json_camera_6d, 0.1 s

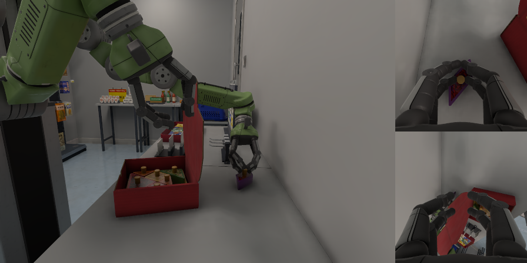R -39 -34 387, 44 76 48, -85 52 -5, 24, tips 18 -20 146, 18 20 147, -18 20 147, -18 -20 146. L 151 113 676, -7 87 -48, -99 -3 10, 0, tips 18 6 146, 18 -7 146, -18 -15 146, -18 15 147. Base. Camera 1083, 1 -97 -23
{"right": {"position": [-0.039, -0.034, 0.387], "rotation": [0.288, 0.386, -0.876, -0.853, 0.519, -0.051], "gripper": 0.024, "thumb": [0.018, -0.020, 0.146], "index": [0.018, 0.020, 0.147], "middle": [-0.018, 0.020, 0.147], "ring": [-0.018, -0.020, 0.146]}, "left": {"position": [0.151, 0.113, 0.676], "rotation": [-0.075, -0.484, -0.872, -0.995, -0.028, 0.101], "gripper": 0.000, "thumb": [0.018, 0.006, 0.146], "index": [0.018, -0.007, 0.146], "middle": [-0.018, -0.015, 0.146], "ring": [-0.018, 0.015, 0.147]}, "base": [0.000, 0.000, 0.000]}

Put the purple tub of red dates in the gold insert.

{"right": {"position": [-0.039, -0.034, 0.387], "rotation": [0.288, 0.386, -0.877, -0.853, 0.519, -0.051], "gripper": 0.024, "thumb": [0.018, -0.020, 0.146], "index": [0.018, 0.020, 0.146], "middle": [-0.018, 0.021, 0.147], "ring": [-0.018, -0.020, 0.146]}, "left": {"position": [0.157, 0.099, 0.678], "rotation": [-0.029, -0.483, -0.875, -0.999, -0.015, 0.041], "gripper": 0.000, "thumb": [0.018, 0.004, 0.145], "index": [0.018, -0.004, 0.144], "middle": [-0.018, -0.010, 0.145], "ring": [-0.018, 0.010, 0.145]}, "base": [0.000, 0.000, 0.000]}
